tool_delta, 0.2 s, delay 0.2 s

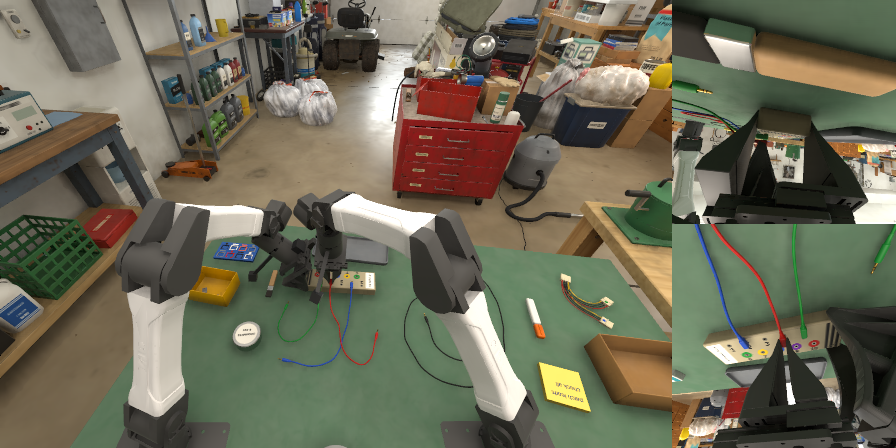R -13 604 473, 3 96 28, -100 0 9, 7. L -83 640 504, 70 72 -5, 8 -1 100, 60. Camera 654, 0 66 76, 100 0 0

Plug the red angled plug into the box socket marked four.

R501500504500500500495 L500500500500500500495
